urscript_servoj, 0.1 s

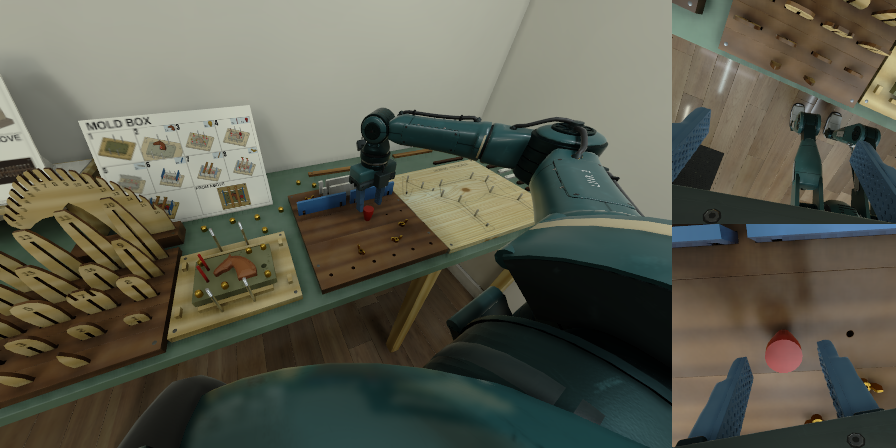R joints 89 65 -92 93 89 -88 29, 473 -380 59, 0 -1 -100, -2 -100 1, 52. L joints -25 135 37 91 130 -92 26, 438 325 298, 0 0 -100, 0 -100 0, 110. Torso joints 378. Base. Head -31 43. Camera 100 -43 441, 62 -38 -68, -52 -85 0
servoj([1.5549, 1.1335, -1.5997, 1.6190, 1.5580, -1.5316, 0.5044]) # right
rq_move(135) # right
servoj([-0.4379, 2.3561, 0.6402, 1.5824, 2.2664, -1.6057, 0.4463]) # left
rq_move(0) # left
set_torso([0.378])
set_base([0.000, 0.000, 0.0000])
set_head([-0.5495, 0.7503])

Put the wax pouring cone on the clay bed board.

servoj([1.5262, 1.1338, -1.6089, 1.6225, 1.5439, -1.4963, 0.5083]) # right
set_head([-0.5477, 0.7499])
